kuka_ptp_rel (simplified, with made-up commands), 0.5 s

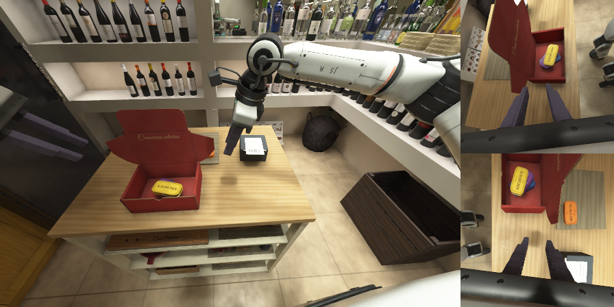R joints 104 38 -91 98 -81 79 -11, 513 -106 202, 20 23 -95, 94 -33 11, 38. L joints 72 50 -37 77 -86 103 -68, 548 297 241, 17 -50 -85, -98 0 -20, 39. Torso joints 387. Base. Head -14 42. Camera 151 -20 503, 72 -18 -67, -24 -97 0

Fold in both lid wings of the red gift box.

R: PTP_REL {A1 -0.26, A2 -11.00, A3 0.34, A4 -18.86, A5 2.45, A6 5.57, A7 -15.08}
L: PTP_REL {A1 16.81, A2 -21.66, A3 -15.39, A4 -38.06, A5 -17.66, A6 2.24, A7 -23.30}
